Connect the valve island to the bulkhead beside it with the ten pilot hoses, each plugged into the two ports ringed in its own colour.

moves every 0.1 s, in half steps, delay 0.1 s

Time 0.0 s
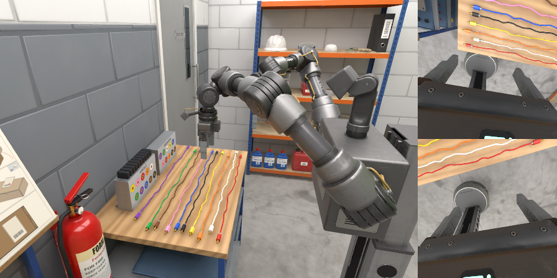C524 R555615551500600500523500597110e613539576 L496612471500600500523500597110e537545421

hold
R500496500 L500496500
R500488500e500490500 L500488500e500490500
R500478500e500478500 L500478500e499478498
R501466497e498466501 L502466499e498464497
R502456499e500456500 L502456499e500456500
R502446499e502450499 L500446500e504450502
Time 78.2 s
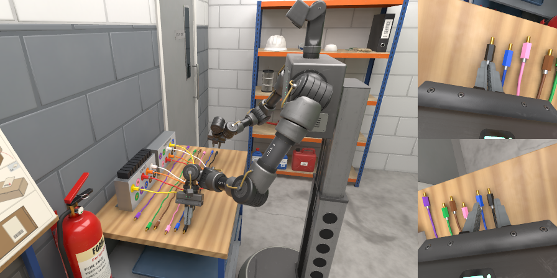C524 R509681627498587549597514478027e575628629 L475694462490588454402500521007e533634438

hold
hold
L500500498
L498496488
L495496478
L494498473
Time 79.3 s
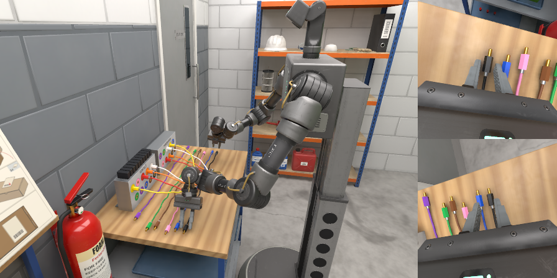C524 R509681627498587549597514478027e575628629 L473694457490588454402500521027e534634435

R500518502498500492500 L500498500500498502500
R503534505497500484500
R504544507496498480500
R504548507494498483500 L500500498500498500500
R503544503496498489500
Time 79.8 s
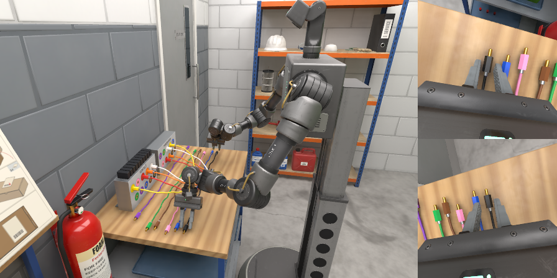C524 R509686628505588547597506478027e575631623 L473694457490588454402500520027e534634434

R504536501499500494500
R502520500
hold
hold
hold
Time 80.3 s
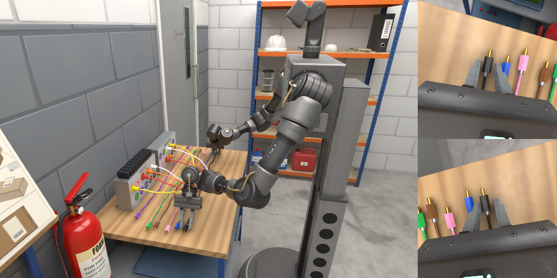C524 R509694628510588546598500479027e574634617 L473694457490588454402500520027e534634435

R500500500500500500473 L500500500500500500473
hold
hold
hold
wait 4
R496478499501494506500 L497478505501506506500
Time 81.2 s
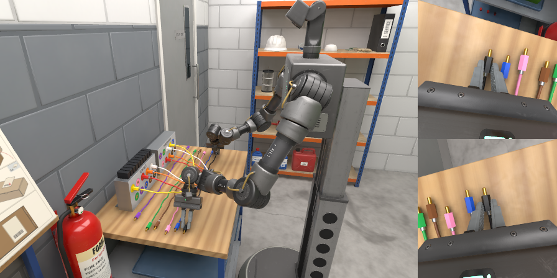C524 R509694628510588546598500479015e574634617 L473694457490588454402500520015e534634435

R493456495504486511500 L495456507502512512500
R488430492506478517500 L493432514502522518500
R483418487506472519500 L494424522502528520500
R474424485505466515500 L489428535501532516500
R466442483504464509500 L480442549500534510500
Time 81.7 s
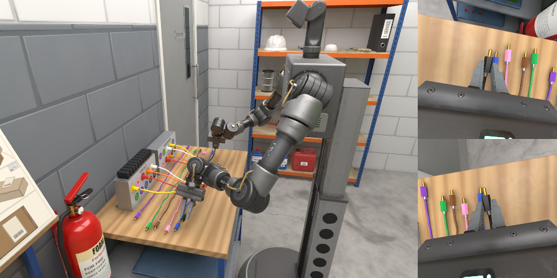C524 R506680626492587549599512495015e577629627 L472681460473586458407487534015e531630425

R455460483503462503500 L471458567499538504500
R452470484502462500500 L468470580498540498500
R449478482501462496500 L466478589497542497500
R447480483501460496500 L466480589497542497500
R444482479503460495500 L466480589495542497500
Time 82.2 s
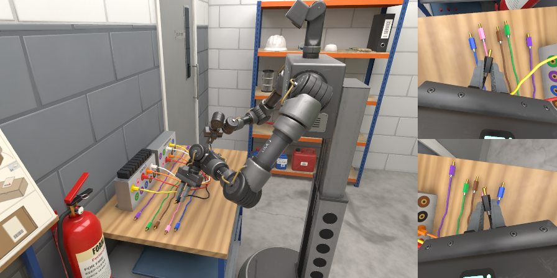C524 R496671622476586546596513526015e576628629 L465672478460586468423487563015e526627429

R444482479503460495500 L466480589495540497500
R444482479503460495500 L466480589495540497500
R444482479501458494500 L466480589497542495500
R446482479503458495500 L468480589497542495500
R446480479503460495500 L468480591497542497500
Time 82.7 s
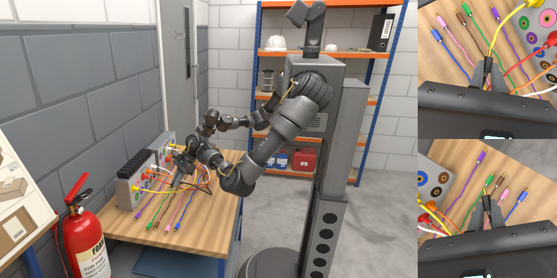C524 R482667617466586537582507557015e573633618 L457667499454586480449493586015e523629445

R446480479503460495500 L468480589496540499500
R444480479501460496500 L468480589495542497500
R446482479501460496500 L470482588497542497500
R446482479503460495500 L468480591497542497500
R449482480503460495500 L470480590498540498500
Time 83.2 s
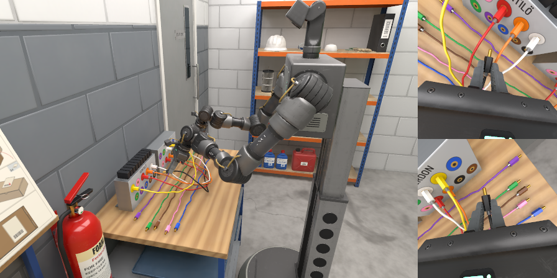C524 R468662612458587525555503583015e564635601 L448662523451587495484497599015e523628467

R449482480502460498500 L470480588495540497500
R449486482502462498500 L468486580497540497500
R450492484502464498500 L466490571498538498500
R453500492502470498500 L465502548500530500500
R463508498500478498500 L469508527500522500500
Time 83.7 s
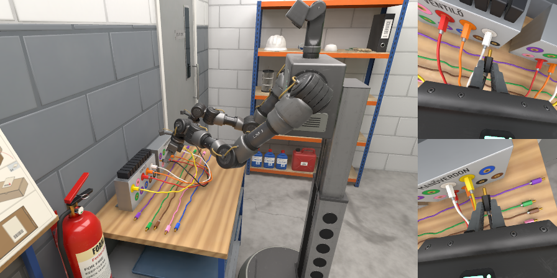C524 R456660608455588513529500596015e556632593 L441659541453588506514500599015e521622480

R478508501500486500500 L480508510500512500500
L492504502
R500500500
L502498498500500500500
hold
